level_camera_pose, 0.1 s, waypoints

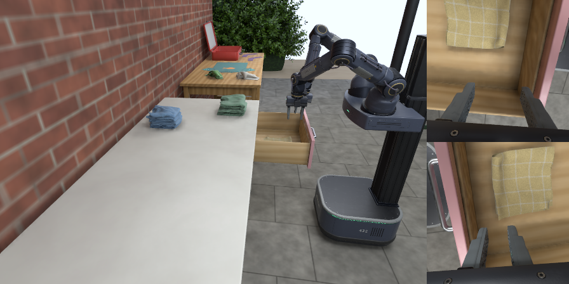R 512 633 1620, -13 99 2, -98 -13 17, 25. L 450 611 1477, 0 100 1, 99 0 -16, 60. Base. Camera 1457, -1 46 89, 100 3 0
R628658655487599502402487517025 L613653619500600501599500484060 B500500500

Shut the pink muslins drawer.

R633657652484599502403483517025 L613650614500600501599500483060
